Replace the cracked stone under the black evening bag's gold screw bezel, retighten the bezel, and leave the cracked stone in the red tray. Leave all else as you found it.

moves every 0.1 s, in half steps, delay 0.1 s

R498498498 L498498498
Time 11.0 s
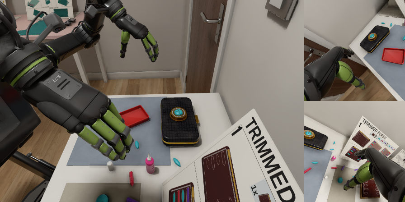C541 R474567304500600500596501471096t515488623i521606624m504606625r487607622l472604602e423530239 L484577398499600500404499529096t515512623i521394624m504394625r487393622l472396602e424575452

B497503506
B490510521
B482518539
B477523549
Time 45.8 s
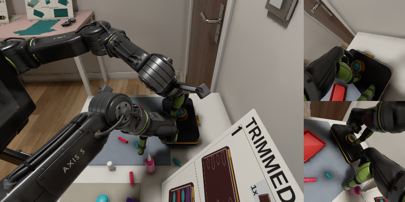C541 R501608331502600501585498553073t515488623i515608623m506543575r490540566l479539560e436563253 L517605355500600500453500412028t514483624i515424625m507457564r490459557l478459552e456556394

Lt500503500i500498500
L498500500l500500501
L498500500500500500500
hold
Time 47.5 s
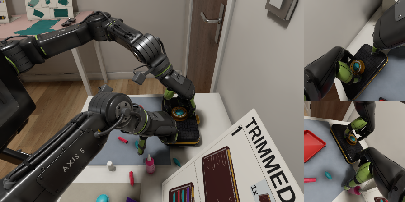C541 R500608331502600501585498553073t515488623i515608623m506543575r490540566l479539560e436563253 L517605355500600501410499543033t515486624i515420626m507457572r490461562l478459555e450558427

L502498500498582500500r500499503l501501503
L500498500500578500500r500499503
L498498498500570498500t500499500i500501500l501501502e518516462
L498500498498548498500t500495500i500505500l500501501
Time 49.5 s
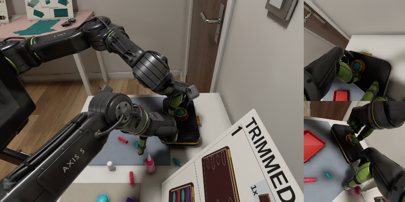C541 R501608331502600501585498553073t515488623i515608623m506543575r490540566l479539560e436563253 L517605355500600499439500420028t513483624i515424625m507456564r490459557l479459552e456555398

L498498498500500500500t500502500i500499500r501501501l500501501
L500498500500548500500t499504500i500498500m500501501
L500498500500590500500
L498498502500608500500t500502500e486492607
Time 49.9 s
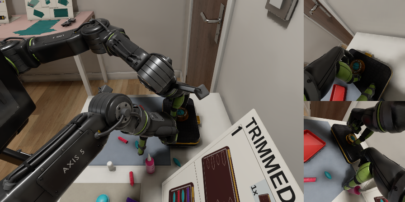C541 R501608331502600501585498553073t515488623i515608623m506543575r490540566l479539560e436563253 L518605355500600500440500420031t513484624i514421625m507457565r491459558l478459552e456554397

L498498502500610500500
L498498502500610500500
L500498500500610498500e477518582
L500498500500602498500
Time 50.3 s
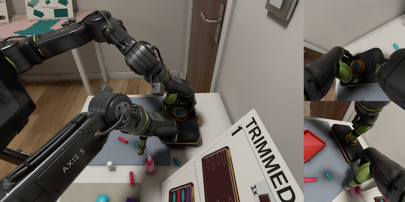C541 R501608331502600501585498553073t515488623i515608623m506543575r490540566l479539560e436563253 L517605355499600500401499490033t513486624i514420625m507457565r491459558l478460552e453555419

L500498502500592500500
L500498502498586500500
L502498500498584500500
L502500500500582500500
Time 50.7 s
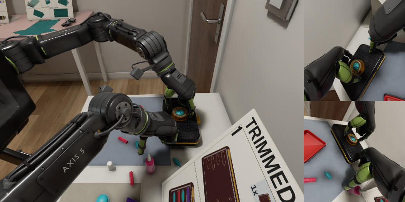C541 R501608331502600501585498553073t515488623i515608623m506543575r490540566l479539560e436563253 L517605355500600501419500558033t513486624i514420625m507457565r491459558l478460552e450560428

L500500500500578500500
L498498500498572500500t502496500i501504500m500500508r499500506l501501506e514516465
L498498498498544498500m500500509r499500508l501501507
L498498498500510498500t502492499i501507499m500499506r499500505l501501504
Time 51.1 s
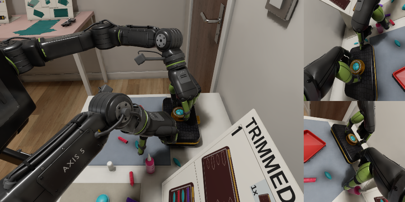C541 R501608331502600501585498553073t515488623i515608623m506543575r490540566l479539560e436563253 L517605355499600500464500593032t514486624i515421625m507457566r491460559l478460554e452566424

Ri501500500 L498500502502468500500t501489499i501510499m500499498r500499498l500499498
L498500502502434500500t500489499m500500497r500500497l501500497
L498500502500418500500t501488498i501512498m500500497r500500497
L498500500498416500500m500500497r500500497l500499498
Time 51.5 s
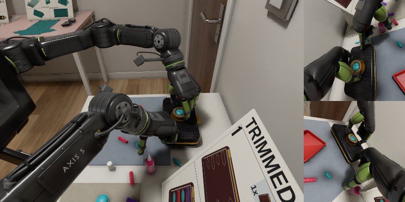C541 R501608331502600501585498553073t515488623i515608623m506543575r490540566l479539560e436563253 L517605355500600501447499585028t514483624i515423625m507456570r490459562l479460556e451564427

L498500500498418500500i501513498m500500497l500500498
Ri502499500 L498500500500416502500i501512498m500500497r500499497l500500498
Ri502499500 L498500500500410502500m500500497r500499497l500499498
Ri502499500 L498500498500402500500
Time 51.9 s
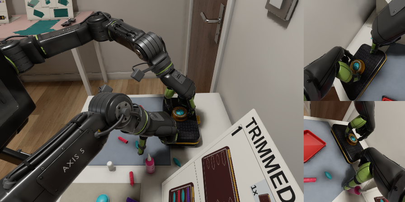C541 R500608331502600501585498553073t515488623i515608623m506543575r490540566l479539560e436563253 L517605355500600500407500537028t514482624i515423625m507456567r490459559l479460554e450558427

L498500498500394500500t502490499m500499498r500499498l500499498
L498500500500390502500e522486408
L498500500500390502500
L496500498500394500500
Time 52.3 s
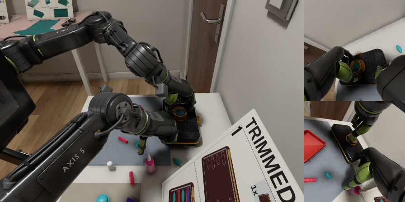C541 R501608331502600501585498553073t515488623i515608623m506543575r490540566l479539560e436563253 L517605355500600500407500462028t515483624i515424625m507456564r490458556l478459551e454554413

L496500498500408500500e509506402
L496500498500432502500
L496500500500464502500
hold
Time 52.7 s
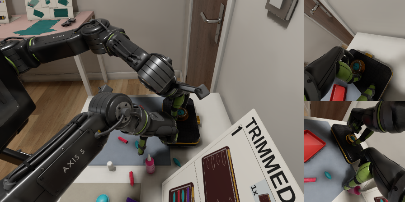C541 R501608331502600501585498553073t515488623i515608623m506543575r490540566l479539560e436563253 L517605355500600500451500413029t515483624i515424625m507455564r490458556l478459551e456555393

hold
Lt499489499m500499499r499499500l500499500
L498498500
L498496500
Ri501499500 L498494500
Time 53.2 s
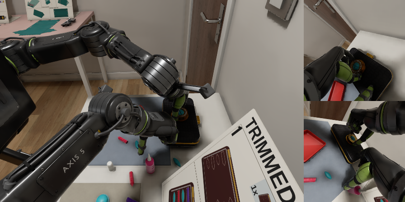C541 R501608331502600501585498553073t515488623i515608623m506543575r490540566l479539560e436563253 L517605355500600500455500411029t516483624i515424625m507455563r490457556l478458551e456555391

Ri501499500 L498492500
L498490500
L498488500
L498486502
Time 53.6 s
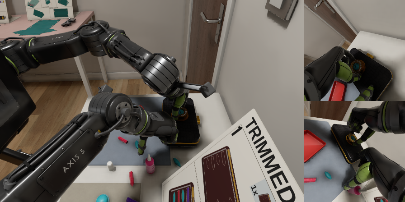C541 R501608331502600501585498553073t515488623i515608623m506543575r490540566l479539560e436563253 L517604355500600500455500411029t515483625i515424625m507454563r490457556l478458551e456555391

L500486502
L500486502
L498486500t501488498i501512499
L498488500
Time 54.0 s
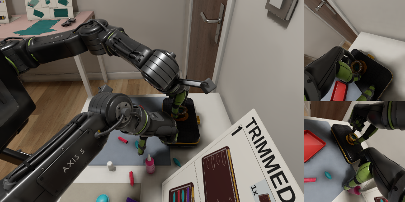C541 R501608331502600501585498553073t515488623i515608623m506543575r490540566l479539560e436563253 L517601355500600500455500411029t514483625i515424625m507454563r490457556l478458551e456554391

hold
hold
Lt501489498i501511498
Lt501490498i501510498
R496504500 L500496502500504500500t501491499i501509499
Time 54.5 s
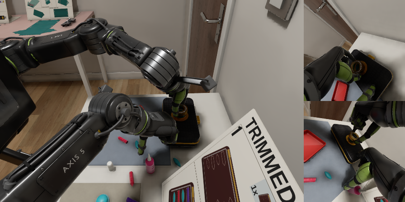C541 R501608331502600501585498553073t515488623i515608623m506543575r490540566l479539560e436563253 L517600355500600500455500411028t514483624i515424626m507454563r490457556l478458551e456553391

R494492499 L502492504500512500500t501490499i501510499
R496482502t500511501i500487502 L505488509500520500500t501488498i501512498
R497476506i499488502 L509488513500530498500
R501476510t500513501i499488501 L512490515500536498500
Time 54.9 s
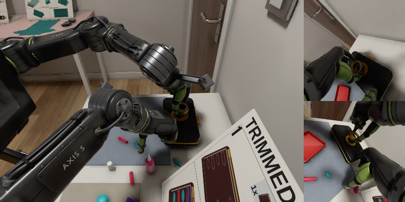C541 R500605331500600500585500553062t515494624i516599625m506543575r490540566l479539560e436562253 L519599356500600500445500416029t514483624i515424626m507454563r490457556l478458551e456552394

R505480513t500510497i500488491 L516494518500536500500i501511498e496492540
R508484515t500511490i500488488 L516494518500536500500e494492540
R510486517t501513483i501489483 L516494518500538500500
R510488517i501492490 L514496518500536500500t501487498i501512498
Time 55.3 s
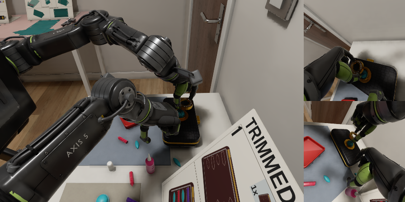C541 R502602334500600500585500553038t515509618i515582616m506543575r490540566l479539560e438560257 L522598360500600501424500435029t514483624i515424625m507454563r490457556l478458551e455551403

R510490519i501497495 L514498516498536498500
R510492519t500502498i500501500 L516498516498538498500
R510492519t500505498i500496498m500500499r500500499l500501499 L516496516500538500500
R510494517t500502499i500498499r501500500 L514496516500536500500
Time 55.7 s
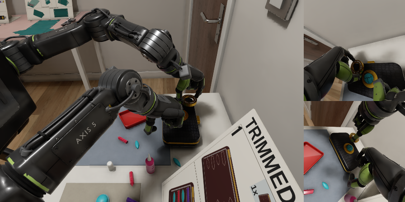C541 R505600338500600500585500553029t516516607i516578608m506543575r490540566l479539560e439560262 L526598363500600500409500459029t514483624i515424625m507454563r490457556l478458551e454552412

R510496519t500505498i501495498r500500499 L514498516500536500500
R510496519t500499500i500501500r500500501 L516498518500536498500e493506529
R510496519i500501501m500500501 L516498516500536498500e493506525
R510496517 L514496516500536500500e493510523
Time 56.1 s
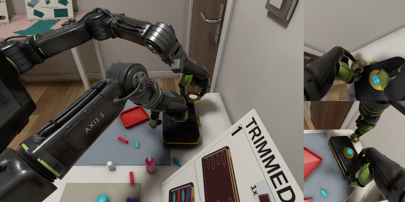C541 R507600342500600500585500553024t516520606i517574607m506543574r490540566l479540559e441559267 L530598367500600501401500486029t514483624i515424625m507454563r490457556l478458551e452553419

R510496517 L514498516498536500500e496514520
R510496519 L516498516498538498500
R510496519 L514498516500538498500
R510496517 L514496516500536498500
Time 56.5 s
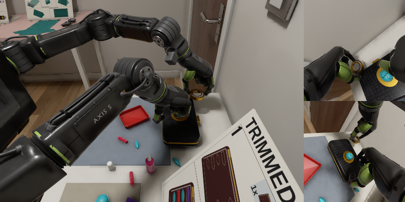C541 R510599347500600500585500553026t516518606i516575608m506543575r490540566l479540559e442559273 L534598370500600500401500514029t514483624i515424625m507454563r490457556l478458551e451556423

R510498517 L514498516500536500500
R510498517 L515498514500536500500
R510498517 L515498514500538498500
R510498517 L514498516500538498500
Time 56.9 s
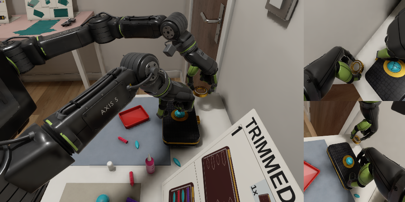C541 R513599351500600500585500553026t516518606i516575608m506543575r490540566l479540559e443560279 L538598374500600500409500541029t514483624i515424625m507454563r490457556l478458551e451559424

R510498519 L514498516500536498500
R510498517 L515498514502534500500
R508498515 L513498512502532500500
R507500511 L509498507500528498500
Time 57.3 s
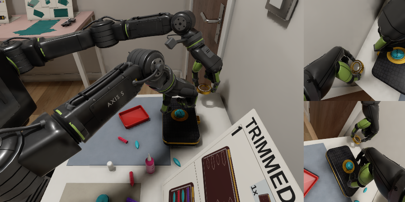C541 R516599355500600500585500553026t516518606i516575608m506543575r490540566l479540559e443560285 L542598378500600500423500563028t514483624i515424625m507454563r490457556l478458551e453562419

R503500506 L503498506500518498500
R500500504 L500498504502510500500
hold
L496496498
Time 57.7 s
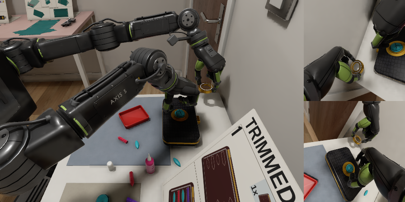C541 R517600357500600500585500553026t516518606i516575608m506543575r490540566l479540559e443560289 L543599379500600500431500572028t514483624i515424625m507454563r490457556l478458551e456561411

L496496498500500498500
hold
hold
hold
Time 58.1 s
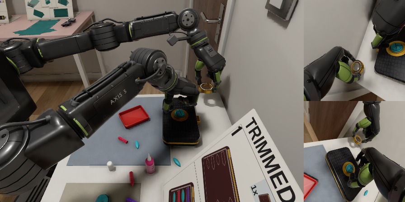C541 R517600357500600500585500553026t516518606i516575608m506543575r490540566l479540559e443560289 L543598379500600500431500573028t514483624i515424625m507454563r490457556l478458551e456561411

hold
hold
R496498496 L492496497
hold
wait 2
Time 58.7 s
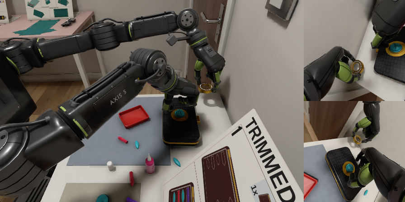C541 R517600357500600500585500553026t516518606i516575608m506543575r490540566l479540559e443560288 L543598379500600500431500572028t514483624i515424625m507454563r490457556l478458551e455562412

R500502498
R502508498
R502516500
R502522500 L496496498
R502524500e500510504
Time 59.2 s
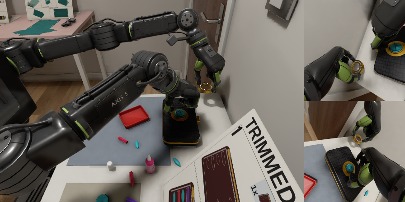C541 R517602357500600500585500553026t516518606i516575608m506543575r490540566l479540559e444562289 L543598379500600500431500573028t514483624i515424625m507454563r490457556l478458551e455562412

R500520498e500506502
R498514498
R498508498t501506500i501494500
R498502500500498500500t501512500i501488500
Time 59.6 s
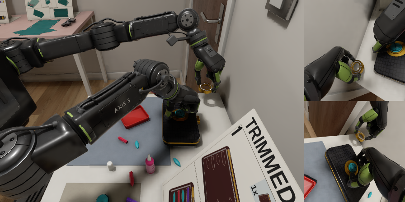C541 R518607357500600500585500553026t516518606i516575608m506543575r490540566l479540559e444563289 L543599379500600500431500573028t514483624i515424625m507454563r490457556l478458551e455562412

R496500500500496500500i501488500
Ri501495500
R496498498500502500500t500499500i500500499
R498498498500502500500t499495499i500497498m500500498r500500498l500500499
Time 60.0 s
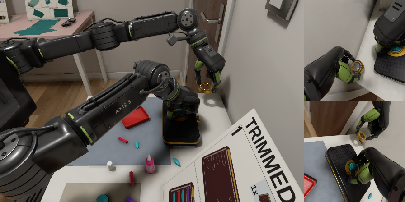C541 R518608357500600500584500555012t517527607i518565608m506543575r490540566l479540559e444564289 L543598379500600500431500573028t514483624i515424625m507454563r490457556l478458551e455562412

Rt499496499i500495498m500500497r500500497l500500497
R496498498502498500500t500500499i501493499m500500497
R496498498t501503499i501494499m500500497r500500497l501501498
Rt501503499m500500497r500500497l501501498
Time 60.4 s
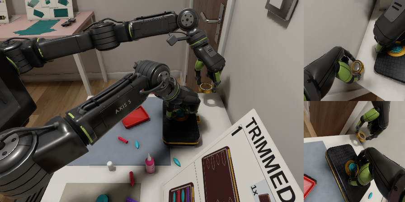C541 R518608357500600500584500555014t516524606i518562607m506543572r490540564l478540557e444564289 L543598379500600500431500573028t514483624i515424625m507454563r490457556l478458551e455562412

Rt500503499i501495498m500500497r500500497l501501498
Rm500500497r500500497l500500498
R498498498i501494498m500500497r500500497l500500498
R498494498m500500497l500500498
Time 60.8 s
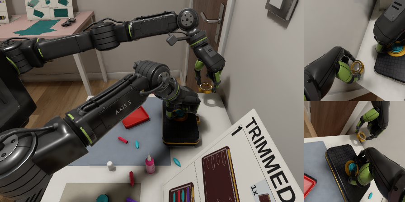C541 R518608357500600500584500555013t517525607i518562608m506543568r490540560l479541554e444564289 L543598379500600500431500573028t514483624i515424625m507454563r490457556l478458551e455562412

R496488500m500500497r500501498l500501498
R471474505500490500500
R438462511500474500500m500501498r500501498l500501498
R414468512500466498500
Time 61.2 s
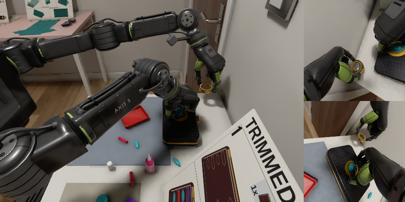C541 R516606358499600500582501557013t517525607i518562608m506543564r490541558l478541552e444563288 L543598379500600500431500573028t514483624i515424625m507454563r490457556l478458551e455562412

R402486515500464500500e498500449
R399502519500464500500i501494497m500501499r499502499e497506457
R399514521500462500500e496514463
R409528518500464502500e497520473
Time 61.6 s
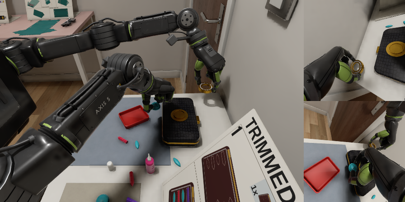C541 R496602361501600500564500577013t517525607i518562608m506545563r490542556l478542551e443562276 L543598379500600500431500573028t514483624i515424625m507454563r490457556l478458551e455561412

R424538514500468502500
R449540508500476502500
R475534503500484502500t500500499i501496498m500500501r500500501l500500501
R492520501m500499503r500500502l501499502
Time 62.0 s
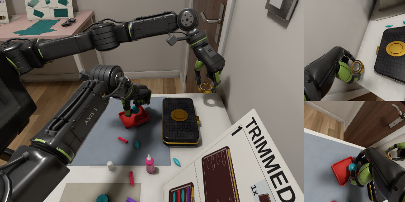C541 R480609365500600500545500589013t517525607i518562608m506545563r490543556l478542551e443567272 L543598379500600500431500573028t514483624i515424625m507454563r490457556l478458551e455562412

R496506500i500496498m500499504r500499503l501499503
R498500498502498500500
R498498498i500497499m500500502r500499502l500499502
R498498498500500500500
